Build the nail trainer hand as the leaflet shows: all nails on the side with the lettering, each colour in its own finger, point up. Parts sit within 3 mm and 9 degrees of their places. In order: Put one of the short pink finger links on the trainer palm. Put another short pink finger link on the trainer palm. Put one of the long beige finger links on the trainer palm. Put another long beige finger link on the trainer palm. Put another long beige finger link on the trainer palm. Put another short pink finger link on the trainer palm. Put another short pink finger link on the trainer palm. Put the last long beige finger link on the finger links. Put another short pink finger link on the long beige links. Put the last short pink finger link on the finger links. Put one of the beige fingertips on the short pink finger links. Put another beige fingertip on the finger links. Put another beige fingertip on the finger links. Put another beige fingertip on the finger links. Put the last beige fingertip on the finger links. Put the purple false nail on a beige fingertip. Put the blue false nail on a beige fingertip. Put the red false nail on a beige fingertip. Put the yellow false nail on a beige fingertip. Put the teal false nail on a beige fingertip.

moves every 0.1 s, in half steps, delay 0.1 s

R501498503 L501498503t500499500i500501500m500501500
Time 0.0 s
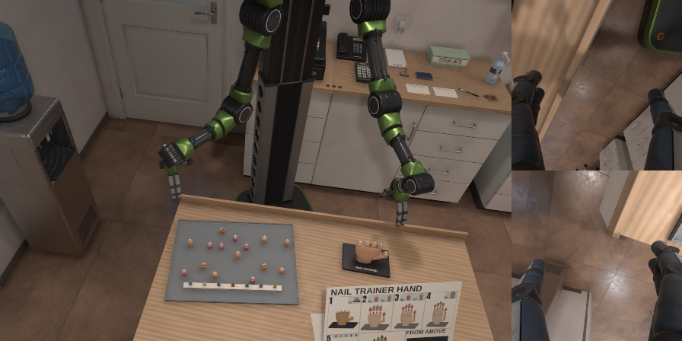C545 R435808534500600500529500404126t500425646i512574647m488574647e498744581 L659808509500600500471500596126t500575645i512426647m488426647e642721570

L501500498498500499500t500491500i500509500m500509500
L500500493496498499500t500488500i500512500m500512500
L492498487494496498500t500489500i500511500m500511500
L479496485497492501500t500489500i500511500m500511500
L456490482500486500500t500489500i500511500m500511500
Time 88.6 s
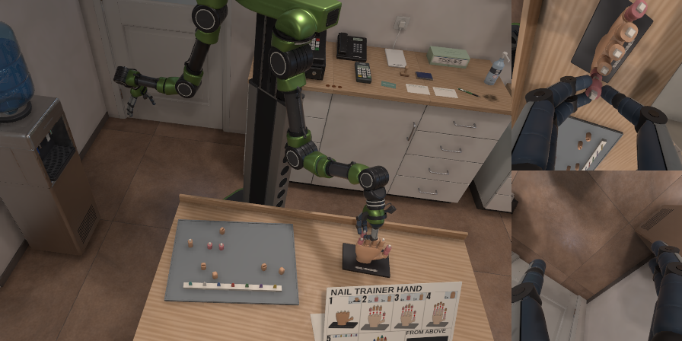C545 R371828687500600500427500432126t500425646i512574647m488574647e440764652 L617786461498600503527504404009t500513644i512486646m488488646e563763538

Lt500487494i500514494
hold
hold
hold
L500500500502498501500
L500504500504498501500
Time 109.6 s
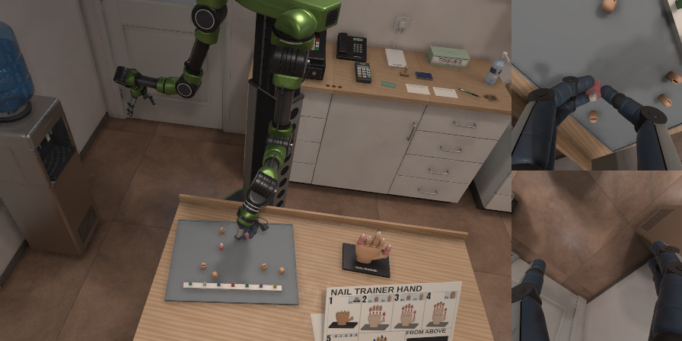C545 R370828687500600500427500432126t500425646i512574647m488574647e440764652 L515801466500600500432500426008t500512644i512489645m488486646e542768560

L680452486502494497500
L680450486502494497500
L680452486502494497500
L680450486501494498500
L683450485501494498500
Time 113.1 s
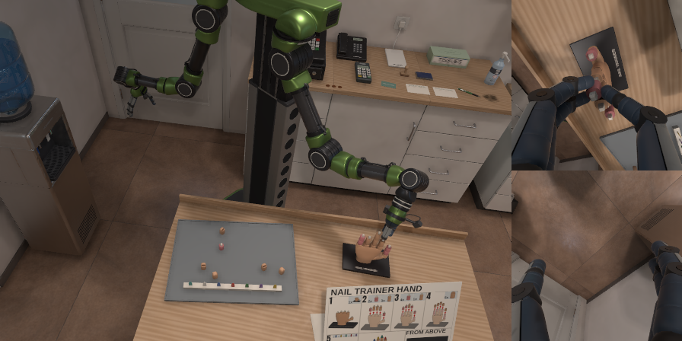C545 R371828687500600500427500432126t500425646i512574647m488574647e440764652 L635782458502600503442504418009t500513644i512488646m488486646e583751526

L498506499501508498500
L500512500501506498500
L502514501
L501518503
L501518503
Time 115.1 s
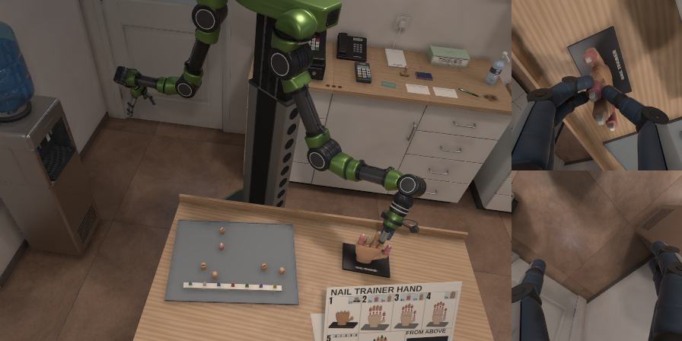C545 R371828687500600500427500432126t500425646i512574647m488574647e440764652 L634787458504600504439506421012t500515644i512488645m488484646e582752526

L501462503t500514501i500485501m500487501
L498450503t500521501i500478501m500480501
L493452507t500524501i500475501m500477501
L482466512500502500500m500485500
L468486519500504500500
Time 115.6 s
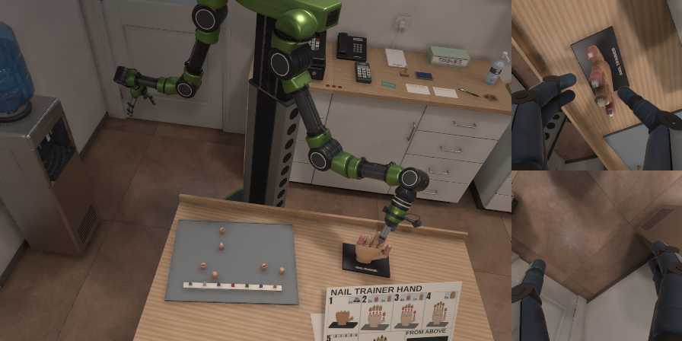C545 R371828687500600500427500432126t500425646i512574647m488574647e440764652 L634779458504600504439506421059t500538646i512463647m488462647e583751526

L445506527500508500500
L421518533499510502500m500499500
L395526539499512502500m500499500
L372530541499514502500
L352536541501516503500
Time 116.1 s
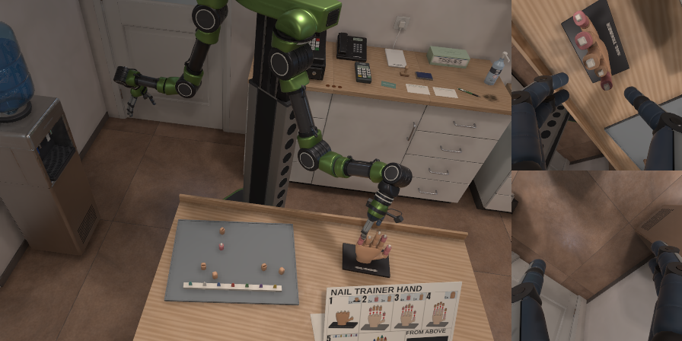C545 R371828687500600500427500432126t500425646i512574647m488574647e440764652 L618781464504600503434505425069t500544646i512458647m488458647e575757531

L338540541501518503500
L331542541501518503500
L326544538499520502500
L325544532498520503500
L324544526499520504500
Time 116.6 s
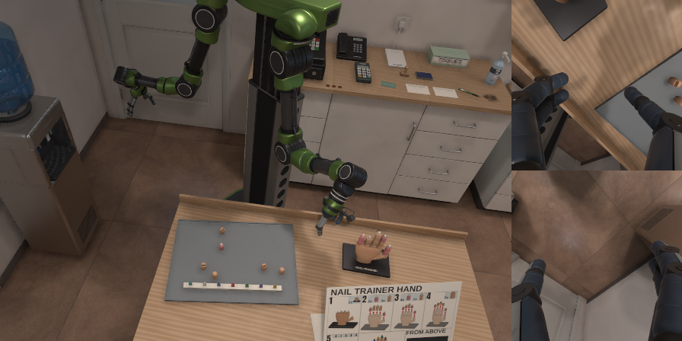C545 R370828687500600500427500432126t500425646i512574647m488574647e440764652 L582790471504600502425505435069t500544646i512457647m488457647e553767548

L325544520499520504500
L324544515499520504500
L325544508498520503500
L322544504498520503500
L324544498499520504500
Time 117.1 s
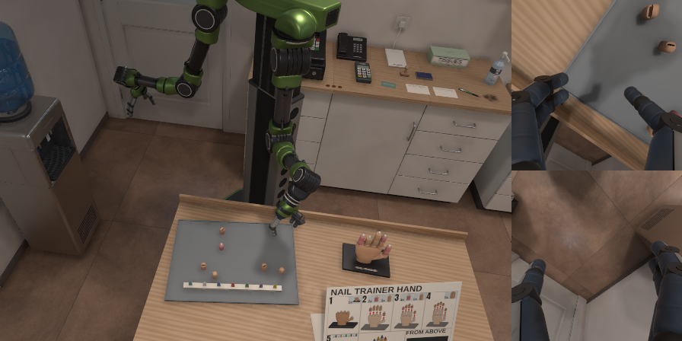C545 R370828687500600500427500432126t500425646i512574647m488574647e440764652 L543800474503600501415503447069t500544646i512457647m488457647e543769564

L325544493499520504500
L331544488499518504500
L340540485497516505500
L360534484498514506500
L382528481499514504500
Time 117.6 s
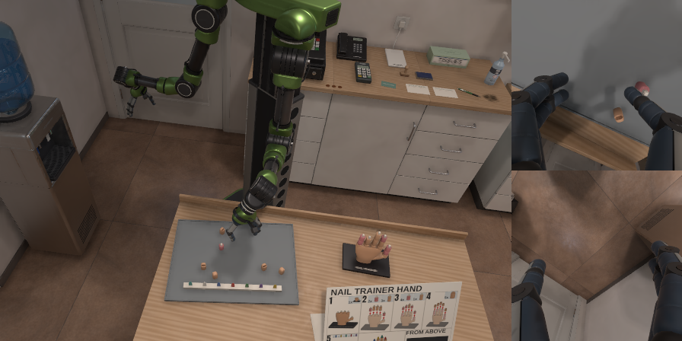C545 R370828687500600500427500432126t500425646i512574647m488574647e440764652 L506809472502600501409502459069t500544646i512457647m488457647e543769562

L407522480499510504500
L432516479498508503500
L457510485
L475504490
hold
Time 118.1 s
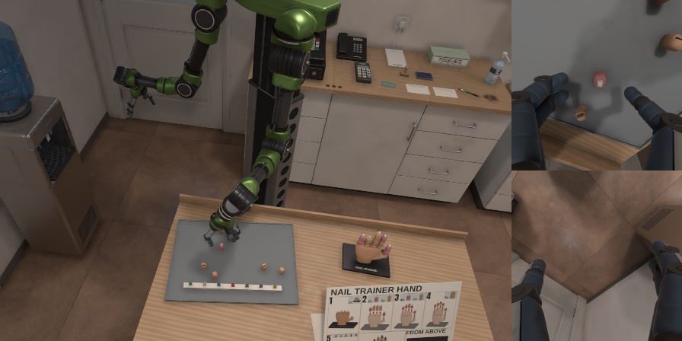C545 R370828687500600500427500432126t500425646i512574647m488574647e440764652 L488814468501600500406501465069t500544646i512457647m488457647e539768553

L497500498
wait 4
L506500499
hold
hold
hold
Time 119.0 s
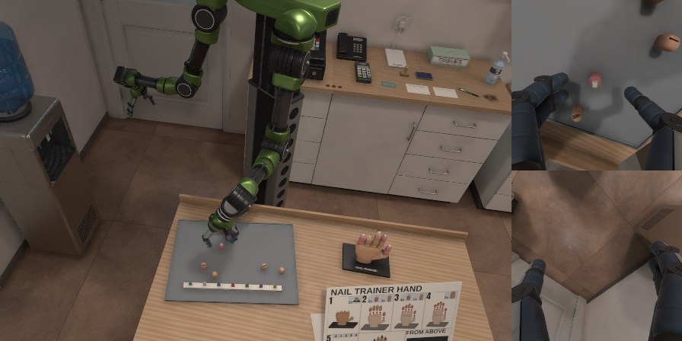C545 R370828687500600500427500432126t500425646i512574647m488574647e440764652 L487814468500600500406500465069t500544646i512457647m488457647e538768552

hold
L502506501t500492500i500508500m500508500
L502514501502502501500t500488500i500512500m500512500
L502524501t500488500i500512500m500512500
L503528499t500488500i500512500m500512500
L503528499t500488500i500512500m500512500
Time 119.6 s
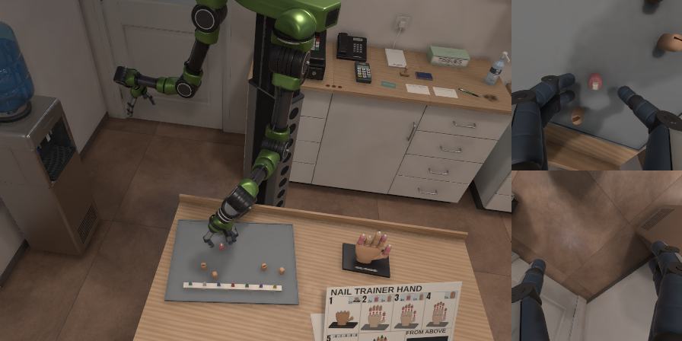C545 R370828687500600500427500432126t500425646i512574647m488574647e440764652 L487816468500600500406500466049t500534646i512467647m488467647e538768552

L502524501t500487500i500513500m500513500
L502518501t500487500i500513500m500513500
L502510501t500497499i500503499m500503499
Lt500491497i500507498m500507498
Lt500498499i500502499m500502499
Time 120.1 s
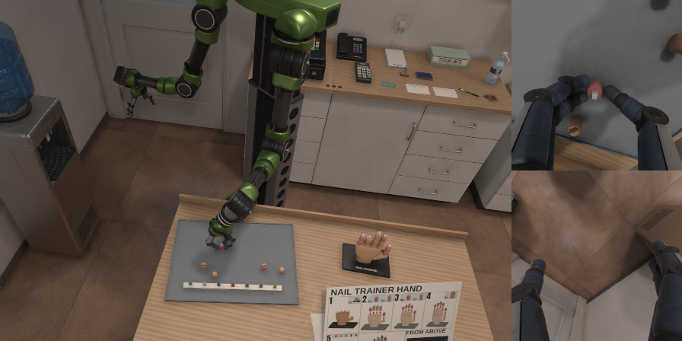C545 R370828687500600500427500432126t500425646i512574647m488574647e440764652 L487821468500600501406500466016t500517646i512484647m488483647e539768553

Lt500492498i500507499m500507499
Lt500488496i500510497m500511497
Lt500484493i500513495m500513495
Lm500513495
Li500512495
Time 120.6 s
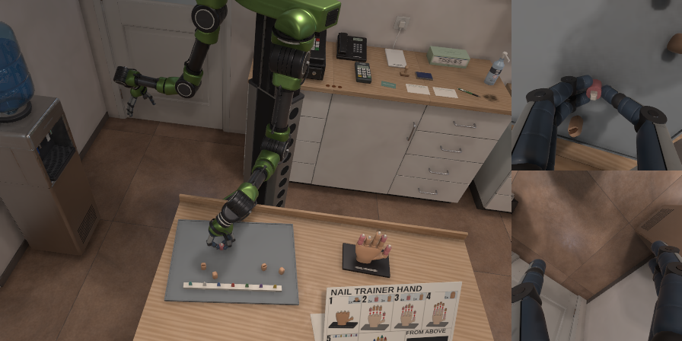C545 R370828687500600500427500432126t500425646i512574647m488574647e440764652 L487821468500600500406500466009t500512644i512487646m488486646e539768553

Lm500513495
L503492499
L503482499
L504474501
L507470500
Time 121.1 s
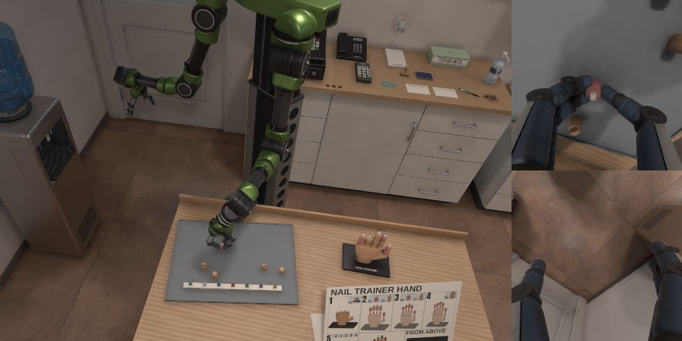C545 R370828687500600500427500432126t500425646i512574647m488574647e440764652 L488820468500600501406500466009t500512644i512487646m488486646e539768553

L520474499500496500500
L536478498500492500500
L561478496500486500500
L587474494501480498500
L614468494501472498500
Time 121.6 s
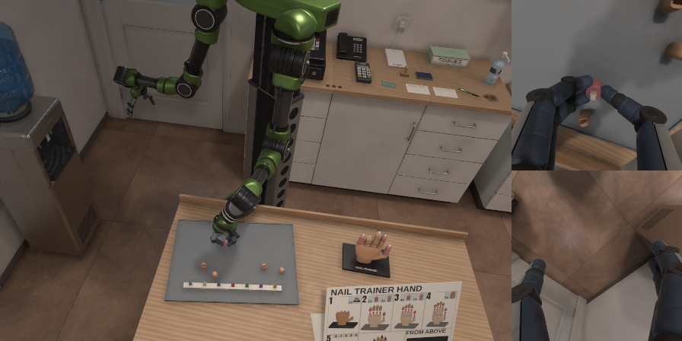C545 R370828687500600500427500432126t500425646i512574647m488574647e440764652 L493814467500600500407500462009t500512644i512487646m488486646e540768554

L636462490501466498500
L655456490501462498500
L668452490501460498500
L676450488499458497500
L679450488501458496500
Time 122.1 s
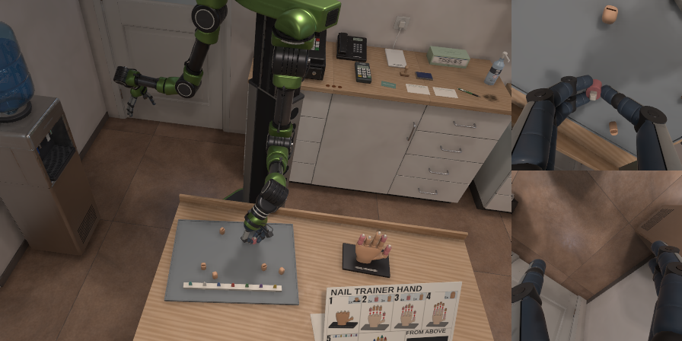C545 R371828687500600500427500432126t500425646i512574647m488574647e440764652 L522806466500600501420500440009t500512644i512487646m488486646e543768560

L679450488502458497500
L679448488502458497500
L680448486502456497500
L682448487502456497500
L682448487502456497500
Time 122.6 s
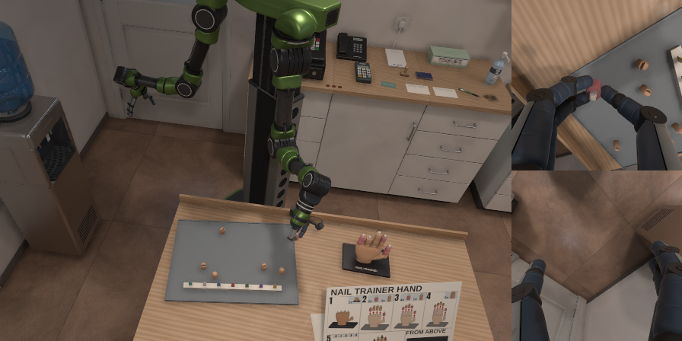C545 R370828687500600500427500432126t500425646i512574647m488574647e440764652 L560795463500600502443502418009t500512644i512487646m488486646e546768554

L680448489502458497500
L676450488501458498500m500514494
L669452488499460497500
L653456489499464497500
L632460492502468497500
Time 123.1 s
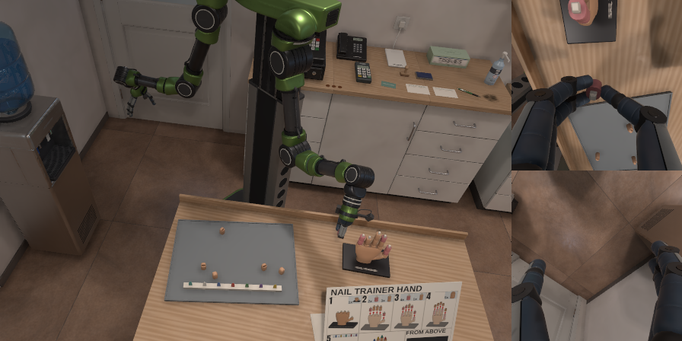C545 R371828687500600500427500432126t500425646i512574647m488574647e440764652 L599784461500600503471503404008t500512644i512487646m488486646e559764541

L605468495501474498500
L581476495501480498500
L553488498
L532498500499494497500
L514508500
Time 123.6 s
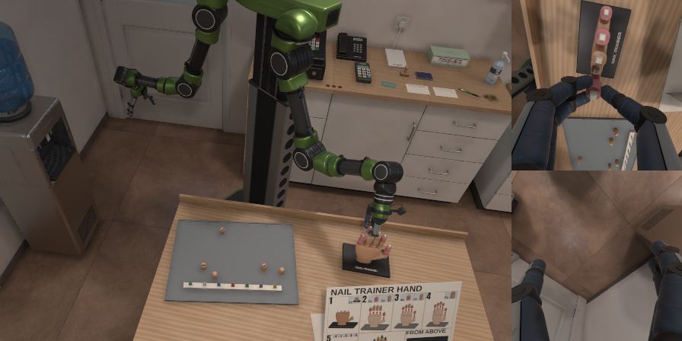C545 R371828687500600500427500432126t500425646i512574647m488574647e440764652 L621778460500600504490504401008t500512644i512487646m488486646e571759533

L506512502
L502512501500498500500
hold
hold
hold
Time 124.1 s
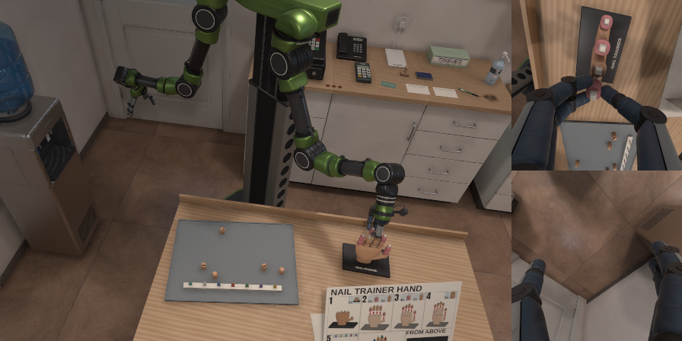C545 R371828687500600500427500432126t500425646i512574647m488574647e440764652 L623780460500600504491504400008t500512644i512487646m488486646e571759533

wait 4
L501498503
hold
hold
L501500503502502501500
L499500502503504499500
L500504500506506499500
L501508498506508499500
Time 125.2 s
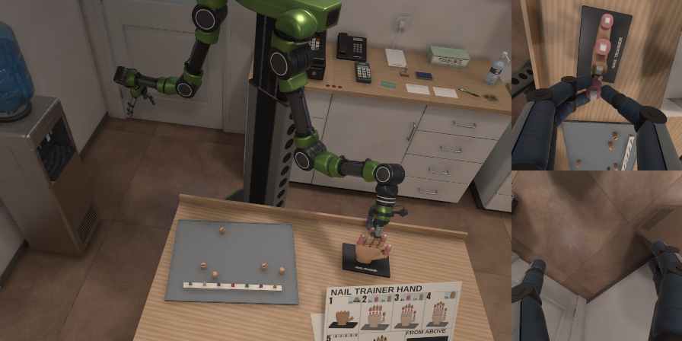C545 R371828687500600500427500432126t500425646i512574647m488574647e440764652 L622780460500600505490505401008t500512644i512487646m488486646e571759533

L503514499504506501500
L502516501
L502520501
L501522503
L501522503
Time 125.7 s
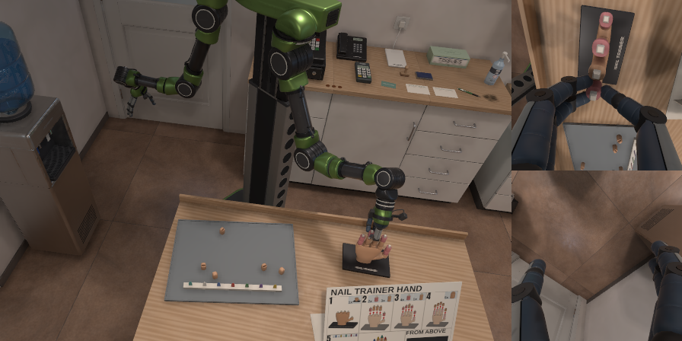C545 R371828687500600500427500432126t500425646i512574647m488574647e440764652 L623784460500600508487508401008t500512644i512487646m488486646e571759532

L501520503
L502514501
L502510501
Lt500487495i500513495m500515494
hold
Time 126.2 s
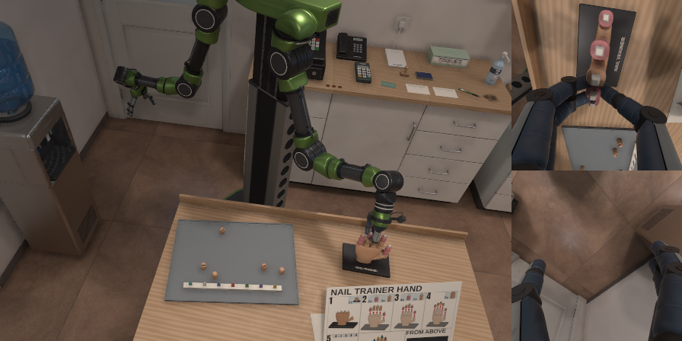C545 R371828687500600500427500432126t500425646i512574647m488574647e440764652 L623787460501600507487507401008t500512644i512487646m488486646e570759533

hold
L502502501t500493498i500506498m500507498
L502500501t500499500i500499500m500500501
L502498501t500501500i500498500m500498500
L501494503t500502500i500497500m500497500
L501480503t500504499i500497499m500497499
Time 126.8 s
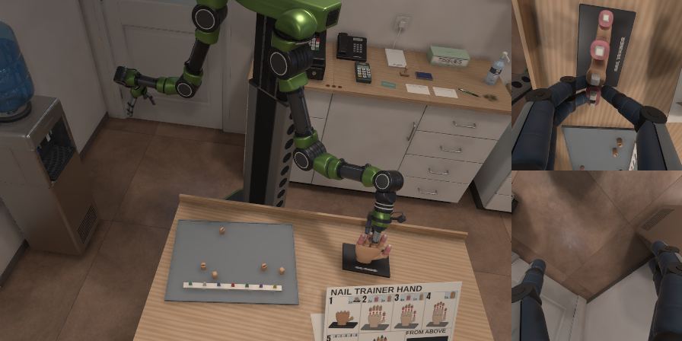C545 R371828687500600500427500432126t500425646i512574647m488574647e440764652 L623787460501600507487507401011t500513644i512485646m488485647e570759533

L499462502t500509500i500492500m500492500
L494450501t500518501i500484501m500484500
L486450500500502500500t500524501i500477501m500478500
L463462497t500521501i500480500m500481500
L439478494500504500500i500487500
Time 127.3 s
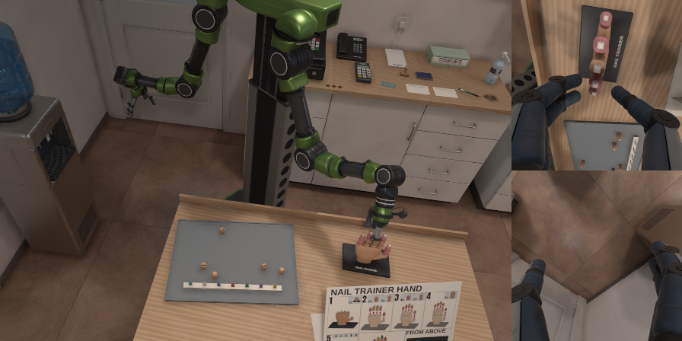C545 R371828687500600500427500432126t500425646i512574647m488574647e440764652 L621780460501600507487507401044t500531645i512470647m488469647e571758532

L403492489499506502500m500494500
L375498487497508501500
L352506482497508501500
L339516483496508502500
L336538481496508502500
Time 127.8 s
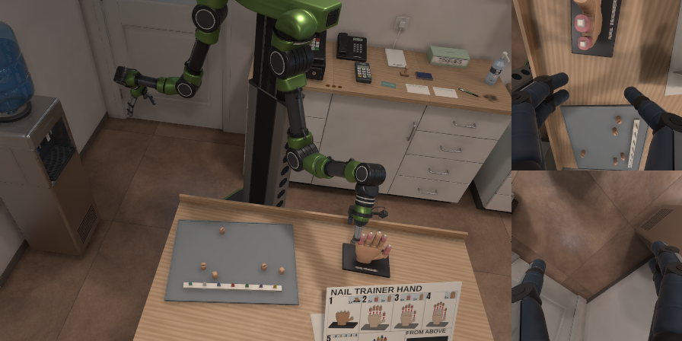C545 R371828687500600500427500432126t500425646i512574647m488574647e440764652 L600777456501600506482506402069t500544646i512457647m488457647e562762534

L336558481496510502500
L336574481496510502500
L337584482496510502500
L340590482496508502500
L344592482496508502500
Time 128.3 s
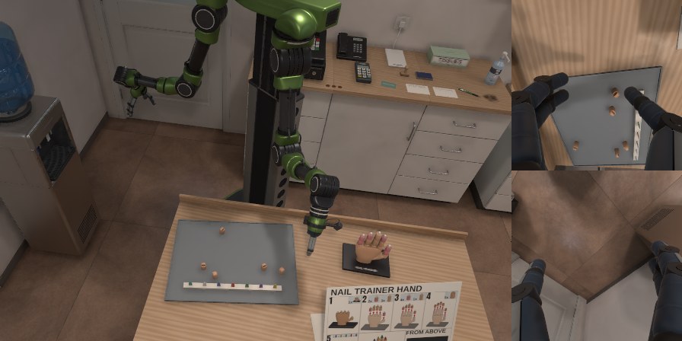C545 R370828687500600500427500432126t500425646i512574647m488574647e440764652 L564790451501600504476504403069t500544646i512457647m488457647e548766543

L356592483494508501500
L372590485493508503500
L400578489496506502500
L431562494498504503500
L462538495
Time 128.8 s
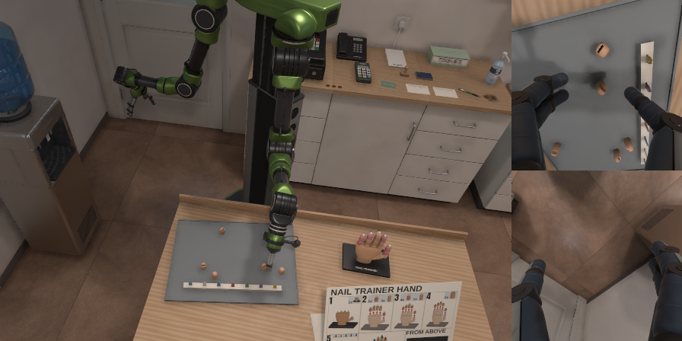C545 R370828687500600500427500432126t500425646i512574647m488574647e440764652 L533809447501600501470501405069t500544646i512457647m488457647e542767548

hold
L496506499
hold
hold
hold
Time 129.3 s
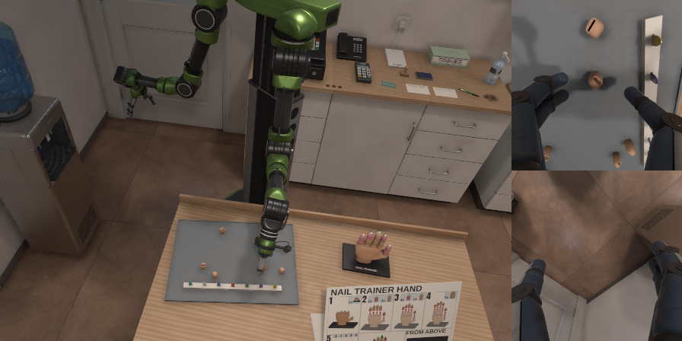C545 R371828687500600500427500432126t500425646i512574647m488574647e440764652 L528814446500600501469501405069t500544646i512457647m488457647e542767548

hold
hold
L503500499
hold
hold
L503498499
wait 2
L502506501t500492500i500508500m500508500
L502514501t500488500i500512500m500512500
L503524502t500488500i500512500m500512500
L504528501497500501500t500488500i500512500m500512500
